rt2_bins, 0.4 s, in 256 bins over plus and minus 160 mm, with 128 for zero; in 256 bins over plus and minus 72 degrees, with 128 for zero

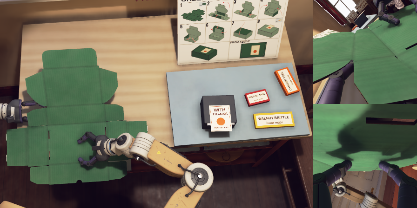R 434 -58 20, 12 78 -61, -97 -4 -24, 50, tips 0 -32 145, 0 34 147. L 578 63 57, 2 -99 -14, -75 8 -66, 0, tips 0 6 145, 0 -5 146. Base. Camera 65 -317 1389, 37 -2 -93, -3 -100 1

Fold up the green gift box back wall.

0 130 128 127 127 147 128 151 128 128 128 128 128 128 124 128 121 140 104 115 255 128 121 122 128 136 118 128 128 128
